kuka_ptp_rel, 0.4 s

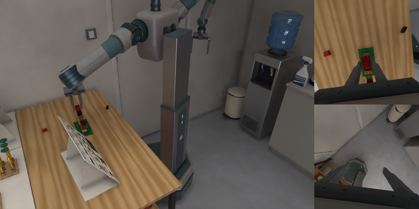R joints 35 145 -119 141 66 -18 73, -43 -538 326, 0 0 -100, -95 -31 0, 128. L joints 14 75 -44 118 -118 72 11, 389 465 146, 1 0 -100, -49 -87 0, 39. Torso joints 931. Base. Camera -821 1315 1030, 46 -71 -53, -84 -55 0

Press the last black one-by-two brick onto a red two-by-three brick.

L: PTP_REL {A1 0.55, A2 0.90, A3 0.52, A4 1.21, A5 1.05, A6 0.83, A7 0.36}
L: GRIP(43.3)
